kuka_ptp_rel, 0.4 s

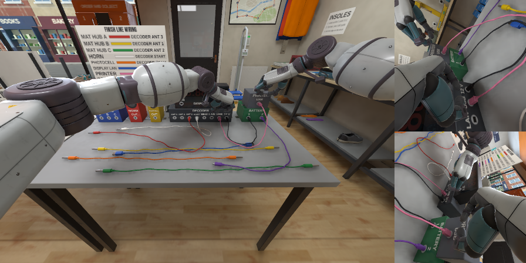R joints 134 53 -85 71 118 -59 -78, 947 -350 184, 52 -1 -85, 14 99 7, 6, tips 24 39 133, 26 78 135, 9 54 93. L joints 131 19 -92 76 86 -41 -31, 945 -132 93, 52 1 -85, -13 99 -7, 6, tips 24 -39 133, 27 -78 135, 9 -54 93. Torso joints 278. Base. Head 0 33. Camera 267 0 397, 84 0 -55, 0 -100 0

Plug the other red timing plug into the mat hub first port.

R: PTP_REL {A1 0.05, A2 0.28, A3 0.10, A4 0.26, A5 -0.02, A6 -0.11, A7 0.05}
L: PTP_REL {A1 0.14, A2 0.03, A3 0.00, A4 0.28, A5 -0.18, A6 -0.09, A7 0.35}
L: GRIP(6.7)
